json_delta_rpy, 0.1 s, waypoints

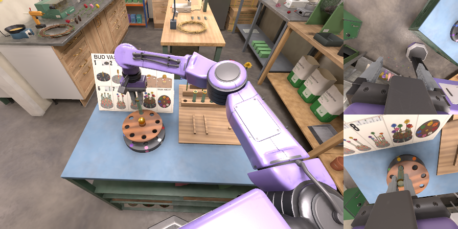R 621 -73 167, -1 1 -100, -42 -91 0, 19. L 374 453 443, 0 0 -100, 0 -100 0, 94. Base. Head -23 50. Camera 122 -29 635, 60 -25 -76, -38 -92 0

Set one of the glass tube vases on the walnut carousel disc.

{"right": {"position": {"x": -0.4, "y": 0.3, "z": -33.8}, "rotation": {"roll": -0.1, "pitch": -0.7, "yaw": -1.0}, "grip": 0.15}, "left": {"position": {"x": 0.2, "y": -0.1, "z": 0.0}}, "head": {"pan": 0.7, "tilt": -0.3}}
